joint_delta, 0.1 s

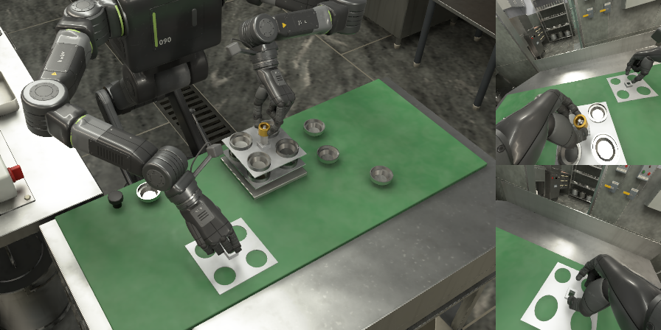R joints 96 40 -96 72 -94 43 -139, 672 -195 68, 0 35 -94, 100 1 0, 20, tips 15 22 125, 16 72 125, 6 43 75, -10 40 66, -21 39 60. L joints 93 30 -77 117 54 -89 106, 487 15 153, 9 -36 -93, -97 -26 1, 12, tips 15 -28 124, 15 -67 125, 6 -45 62, -10 -43 56, -22 -42 51. Torso joints 245. Base. Camera 1326 -574 1079, -58 38 -72, 54 84 1

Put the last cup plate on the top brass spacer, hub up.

R486498500495500488491501t500500500i500500500m500500500r501500500l500500500 L494501494501492505502488t502489498i501511498m500501501r500500500l500500500 B500500500
